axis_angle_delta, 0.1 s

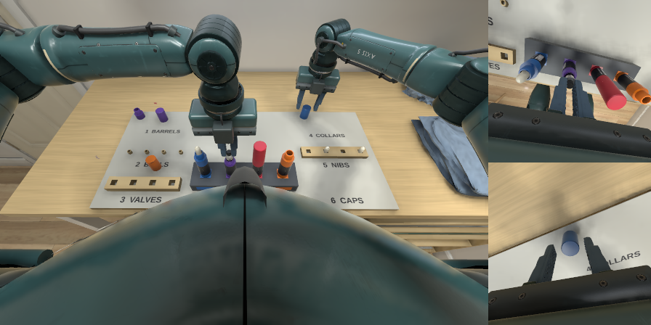R 596 -209 59, 0 0 -100, -17 -99 0, 46. L 344 35 151, 0 -1 -100, 1 -100 1, 11. Base. Head 0 57. Camera 99 0 481, 54 0 -84, 0 -100 0

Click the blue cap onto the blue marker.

right position: -0.1 0.0 -1.9
left position: 0.0 0.1 -1.2; gripper: 0.0
base: 0.0 0.0 0.0
